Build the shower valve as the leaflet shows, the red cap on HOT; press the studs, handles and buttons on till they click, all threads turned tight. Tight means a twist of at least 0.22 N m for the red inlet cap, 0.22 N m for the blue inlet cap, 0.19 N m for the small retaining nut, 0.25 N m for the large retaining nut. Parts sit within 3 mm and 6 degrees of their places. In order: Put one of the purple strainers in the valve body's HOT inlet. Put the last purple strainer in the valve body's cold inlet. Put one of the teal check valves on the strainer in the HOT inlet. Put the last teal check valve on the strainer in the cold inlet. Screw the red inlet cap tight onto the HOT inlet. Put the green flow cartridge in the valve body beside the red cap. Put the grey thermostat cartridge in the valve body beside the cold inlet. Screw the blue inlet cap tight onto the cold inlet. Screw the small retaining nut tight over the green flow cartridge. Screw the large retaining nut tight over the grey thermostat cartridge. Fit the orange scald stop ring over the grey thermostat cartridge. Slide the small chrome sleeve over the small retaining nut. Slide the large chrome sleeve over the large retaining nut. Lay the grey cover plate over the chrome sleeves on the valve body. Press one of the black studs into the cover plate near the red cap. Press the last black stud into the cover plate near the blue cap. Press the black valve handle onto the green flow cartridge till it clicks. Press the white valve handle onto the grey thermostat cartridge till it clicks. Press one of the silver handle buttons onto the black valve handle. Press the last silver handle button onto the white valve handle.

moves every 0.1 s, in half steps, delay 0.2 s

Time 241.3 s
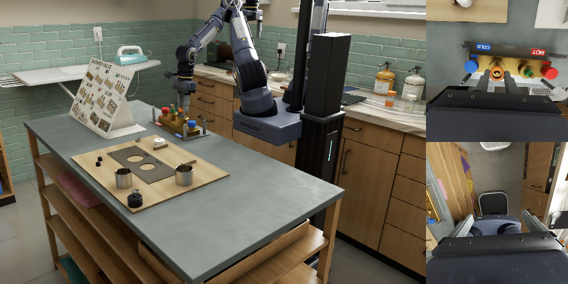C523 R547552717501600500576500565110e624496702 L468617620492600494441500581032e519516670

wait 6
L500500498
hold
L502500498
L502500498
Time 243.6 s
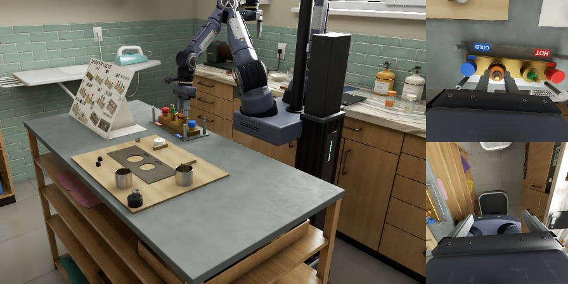C523 R547552717500600500576500565110e624496702 L468623620492600494441500581032e515517669

hold
hold
L502500500
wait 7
L502498498500500500511
hold
hold
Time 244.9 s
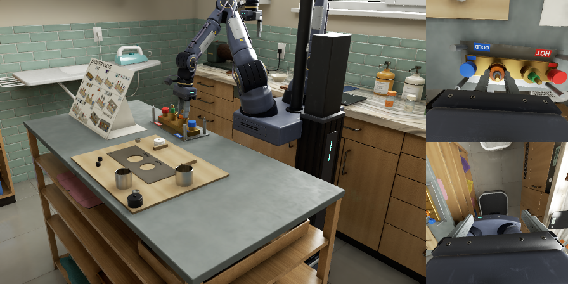C523 R547552717501600500576500565110e624496702 L469624620492599494441500581032e514517669

hold
L500498498
L493492493
L481484483
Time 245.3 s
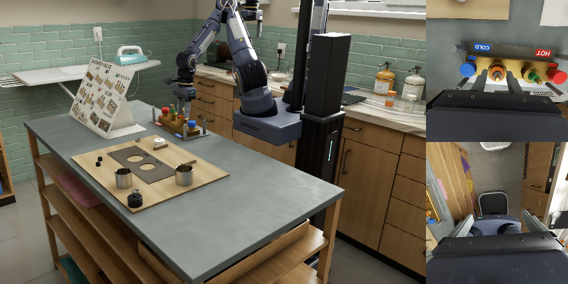C523 R547552717501600500576500565110e624496702 L469623619492599494441500581043e514517669

L454484459500502502500
L432488439
L420492423498500502500e415514454
L420492412e414520450
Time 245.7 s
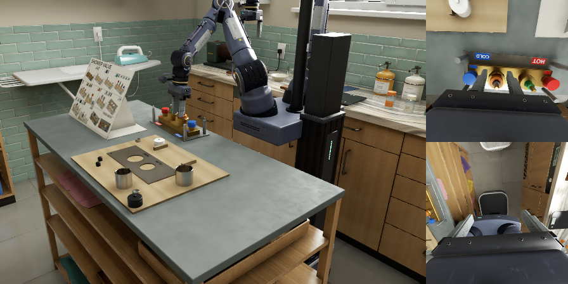C523 R547552717500600500576500565110e624496702 L461621614491599494442500581043e510516666

L430492399498500502500e416518436
L444492390499500504505e426514426
L461494381
L475494379499500504508
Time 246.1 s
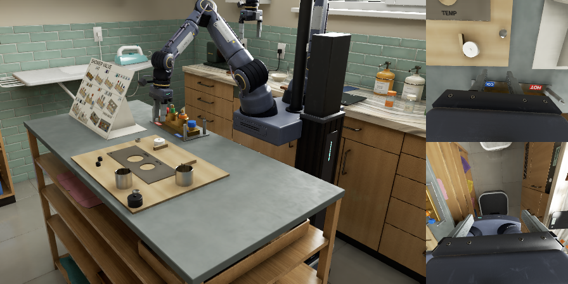C523 R547552717500600500576500565110e624496702 L445619594491599493442500581043e491519654

L483492377497500505500
L489492378496500503512e458522420
L491492376496500503500e457530418
L488494374499500504503e463532413
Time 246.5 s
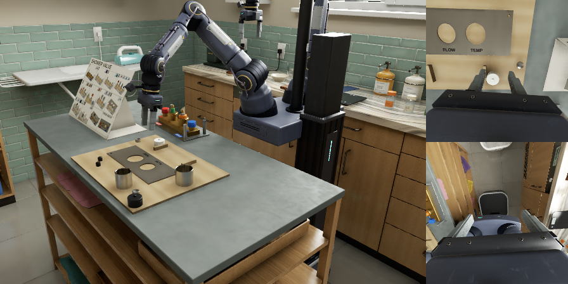C523 R547552716500600500576500565110e624496702 L439618567488599492441500581055e479522635

L490492374499500504500e466538409
L491492378496500503504
L489492378496500503500
L491494376
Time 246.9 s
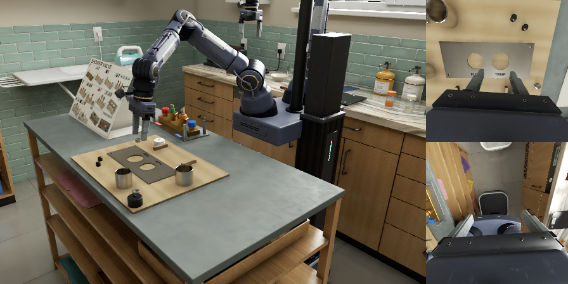C523 R547552716501600500576500565110e624496702 L436617540487599491442500581062e470529616

L490494374499500504500
L491496376
L492500384497500505500e508568397
L491508402497500505503
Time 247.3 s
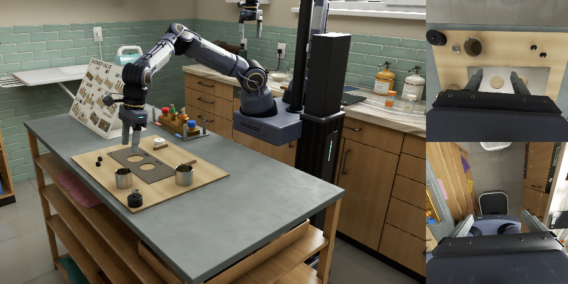C523 R547552716501600500576500565110e624496702 L433616513485598490442500581062e467540595

L494518440
L498522474
L499514494
L500504500500498500503
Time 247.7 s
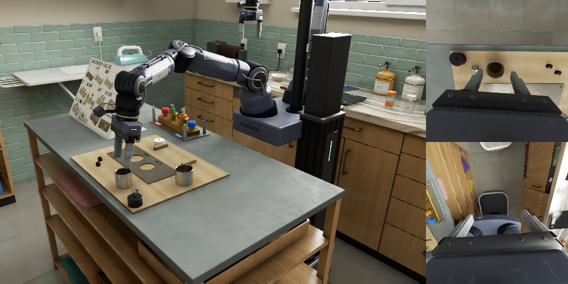C523 R547552716501600500576499565110e624496702 L432619496484598489442500581062e470553575

L500498502
hold
hold
hold
hold
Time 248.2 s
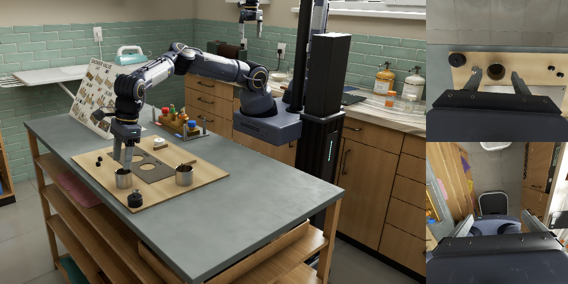C523 R547552716501600500576499565110e624496702 L432621495484598489441500581065e470554574

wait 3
L504496501
hold
L502498502
hold
hold
L504504499
L506514499
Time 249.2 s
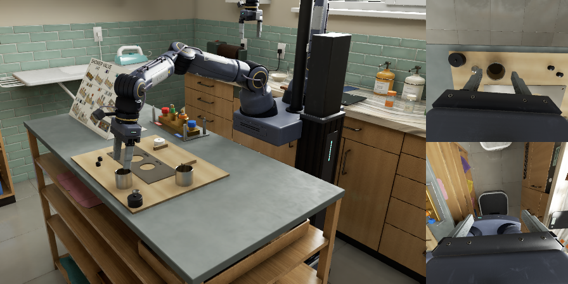C523 R547552716501600500576499565110e624496702 L432620496484598489441500581065e470554575

L506530501
L504544501
L502544500
L504532499
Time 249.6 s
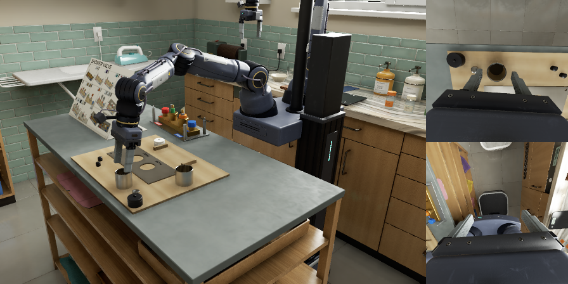C523 R547552716501600500576499565110e624496702 L432624495484598489441500581065e470555574

L502516502
R504500501 L502506502
hold
L504498499498500500474
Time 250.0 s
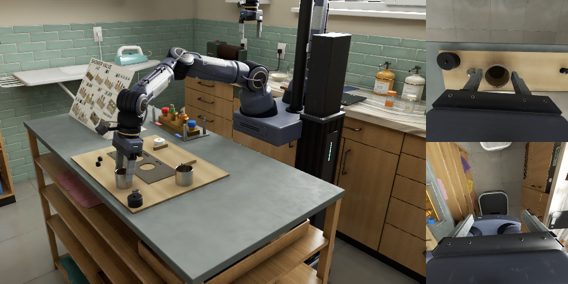C523 R547552716501600500576499565110e624496702 L432631495484598489441500581065e469559574

hold
hold
hold
hold
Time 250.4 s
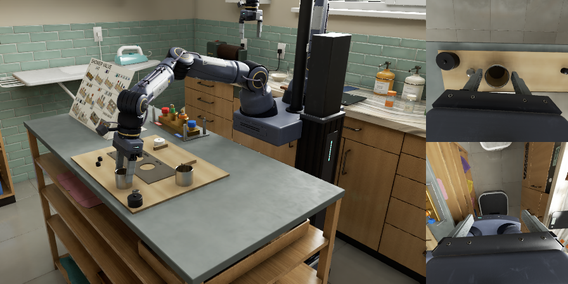C523 R547552717501600500576499565110e624496702 L432632495484598488441500581065e469559575

hold
hold
hold
L503482504
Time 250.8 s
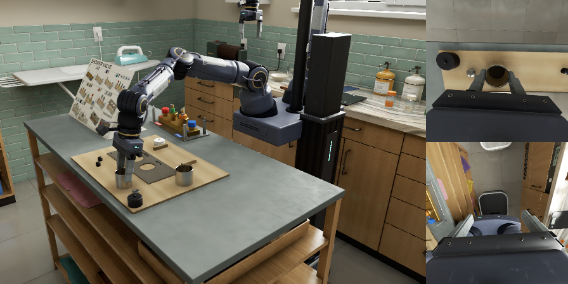C523 R547552717501600500576499565110e624496702 L432632495484598488441500581049e469559575

L502466512
L508454543e489454544
L512452581e484434580
L517456611e488420606
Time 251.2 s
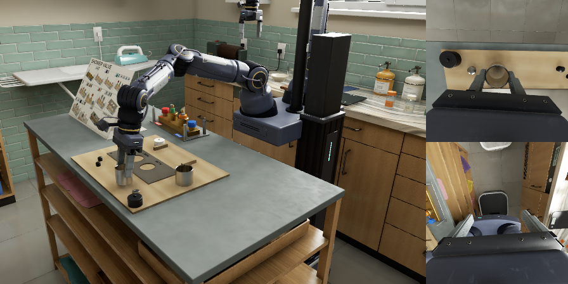C523 R547552716501600500576499565110e624496702 L433628497484598488441500581049e469556576

L522468624502500500500e499422612
L523472632
L523476630
L523476632
